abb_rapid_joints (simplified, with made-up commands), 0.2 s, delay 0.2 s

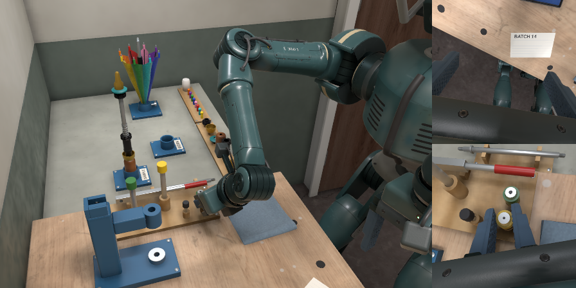R joints 105 14 -124 90 -94 101 -26, 487 -200 843, 7 -70 -71, -99 -10 0, 20. L joints 126 46 -107 98 -64 97 -130, 443 224 1030, 0 0 -100, 0 -100 0, 110. Torso joints 287. Base. Camera 824 343 1440, -46 -68 -57, -83 55 1
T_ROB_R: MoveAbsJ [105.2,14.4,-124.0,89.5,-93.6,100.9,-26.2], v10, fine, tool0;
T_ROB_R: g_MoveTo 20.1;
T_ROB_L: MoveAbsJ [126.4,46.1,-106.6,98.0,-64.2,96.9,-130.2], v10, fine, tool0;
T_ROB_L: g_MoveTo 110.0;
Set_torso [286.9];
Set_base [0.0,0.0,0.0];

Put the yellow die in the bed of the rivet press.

T_ROB_R: MoveAbsJ [108.5,12.3,-122.0,89.1,-95.9,99.9,-34.9], v150, fine, tool0;
T_ROB_R: g_MoveTo 10.9;
